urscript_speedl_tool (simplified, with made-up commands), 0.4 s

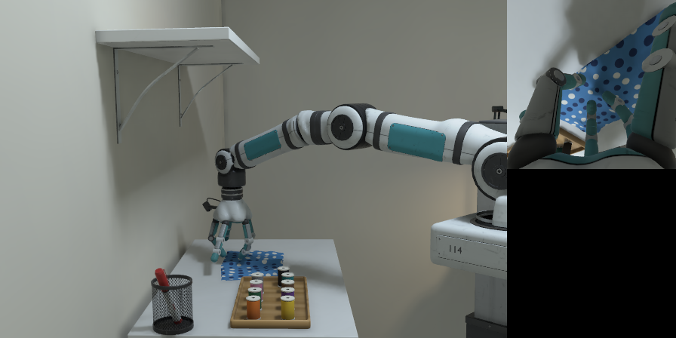R -62 424 1640, 0 100 0, 100 0 -9, 39, tips 0 -28 146, 113 -37 129, 16 22 147, -16 23 146, -112 -36 130. Camera 1410, 0 12 99, 100 2 0

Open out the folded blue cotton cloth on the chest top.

speedl(in_tool([0.037, -0.004, 0.018, 0.05, 0.01, -0.04]), a=5)
rq_move(190)
set_thumb([0.000, 0.000, 0.000])
set_index([0.000, 0.000, 0.000])
set_middle([0.000, 0.000, 0.000])
set_ring([0.000, 0.000, 0.000])
set_little([0.000, 0.000, 0.000])
